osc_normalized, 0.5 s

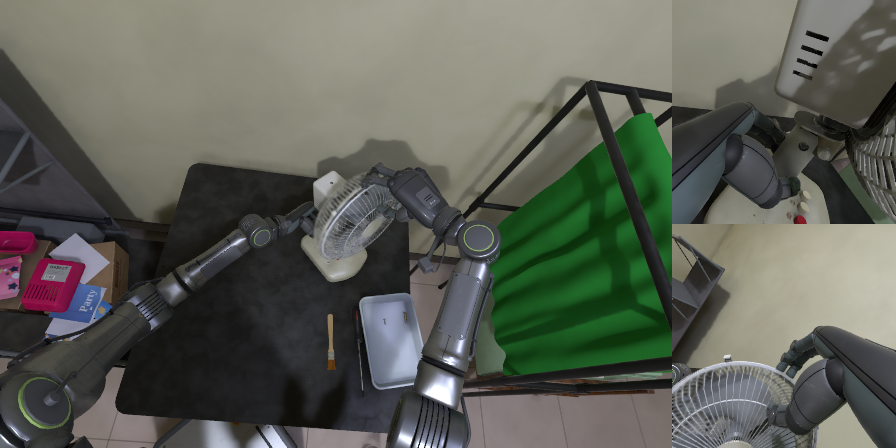R 750 277 436, 0 60 -80, 1 80 60, 47, tips 18 22 147, 28 87 149, 7 87 149, -12 51 67, -26 50 61. L 750 371 115, 51 -71 -48, -81 -58 0, 36, tips 17 -26 148, 28 -78 149, 7 -82 149, -12 -51 66, -26 -50 60. Camera 347 78 1097, 38 27 -88, 75 -65 12

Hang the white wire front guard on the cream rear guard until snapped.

[0.009, 0.047, 0.000, -0.050, -0.003, 0.016, 0.43, 0.000, 0.000, 0.000, 0.000, 0.000, 0.000, 0.000, 0.000, 0.000, 0.000, 0.000, 0.000, 0.000, 0.000, 0.000, 0.000, 0.000, 0.000, 0.000, 0.000, 0.000, 0.62, 0.000, 0.000, 0.000, 0.000, 0.000, 0.000, 0.000, 0.000, 0.000, 0.000, 0.000, 0.000, 0.000, 0.000, 0.000]
